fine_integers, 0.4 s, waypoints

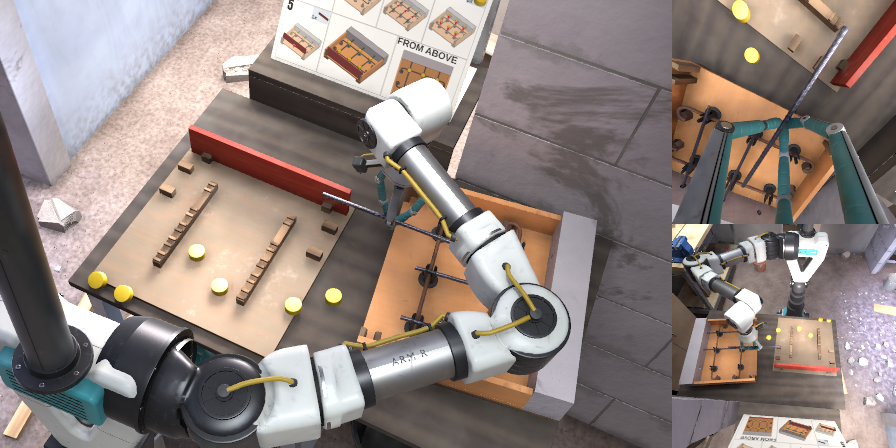R 564 -273 138, -1 1 -100, 100 3 -1, 0, tips 0 -9 199, 5 2 199, -5 2 199. Base. Camera -236 -400 1243, 55 16 -82, 37 -93 6
56384,-27278,13785,-21834,-22433,-53,33,0,-930,19871,467,230,19893,-459,242,19903,0,0,0

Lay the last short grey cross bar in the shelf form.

63026,-38631,13785,-21879,-22531,-87,0,0,-452,19714,-143,-108,19631,154,-107,19637,9,-50,1
